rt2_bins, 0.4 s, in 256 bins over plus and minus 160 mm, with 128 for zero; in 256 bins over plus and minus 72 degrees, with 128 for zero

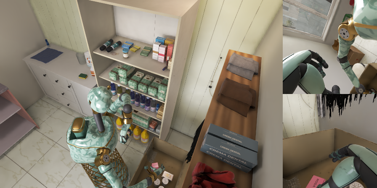R 451 -122 727, -7 70 -71, 99 12 2, 79, tips 12 -7 104, 18 85 105, 4 85 106. L 242 -109 1162, 33 -18 -93, 52 86 2, 28, tips 12 -11 91, 13 -68 91, 5 -37 63. Camera 299 -619 2098, 3 69 -72, 100 -4 1

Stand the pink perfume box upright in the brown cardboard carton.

0 129 121 188 128 128 128 4 128 128 128 128 128 128 128 128 128 128 128 128 128 128 128 165 128 128 128 128 128 128 128 128 128
